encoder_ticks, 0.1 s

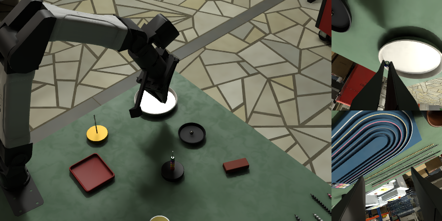R joints -8 -28 129 44 83 11, 316 -307 130, 59 3 -81, 22 95 20, 75. L joints -2 16 105 31 91 26, 474 300 51, 47 4 -88, -43 88 -19, 9. Camera 27 -423 898, 37 58 -72, 85 -53 0
1959,1730,3511,2543,2997,2176,75,2024,2230,3238,2406,3088,2343,9

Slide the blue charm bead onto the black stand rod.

1959,1730,3511,2543,2997,2176,75,2003,2231,3192,2497,2974,2404,4
